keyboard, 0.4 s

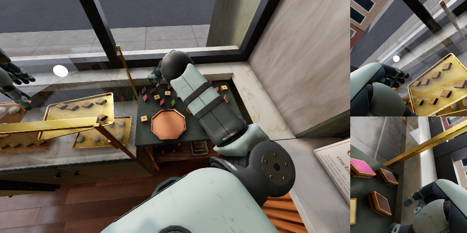R -122 558 583, 8 98 17, -88 -1 48, 21, tips 13 16 104, 13 63 105, 5 37 63, -9 34 56. L -352 224 208, 0 100 0, 50 0 -87, 81, tips 13 10 103, 18 -89 104, 3 -89 105, -11 -90 102. Base. Head -30 58. Camera 616, 0 85 53, 100 0 0

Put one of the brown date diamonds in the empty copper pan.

R> a13 f11 s9 k5 e15 j4 x1
